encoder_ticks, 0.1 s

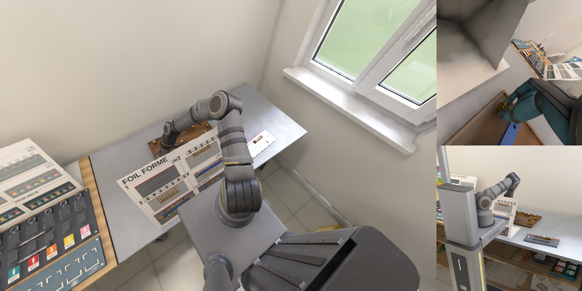R joints 31 65 45 97 -6 36 -97, 445 145 30, 0 0 -100, -15 99 0, 5, tips 13 28 105, 13 53 106, 6 37 59. Torso joints 588. Base. Head -34 58. Camera -3 119 766, 44 -30 -84, -57 -82 0
2395,2786,2562,3154,1975,2460,947,5,13,28,105,13,53,106,6,37,59,588,0,0,2048,1656,2703

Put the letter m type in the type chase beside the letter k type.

2414,2747,2581,3171,1985,2483,956,0,13,33,103,14,47,104,6,37,57,588,0,0,2048,1656,2702
